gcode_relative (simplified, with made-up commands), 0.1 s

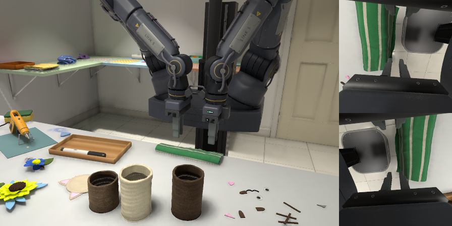R 322 -20 775, 0 0 -100, 100 -2 0, 21. L 325 100 774, 0 0 -100, -100 2 0, 20. Base. Camera 1059 250 1105, -88 -36 -32, -38 92 1

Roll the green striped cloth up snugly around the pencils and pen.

T1 G91 G1 X4.4 Y-1.3 Z3.4 A0.0 B0.0 C0.0 S0.0
T2 G91 G1 X4.7 Y-0.1 Z3.5 A0.0 B0.0 C0.0 S0.0
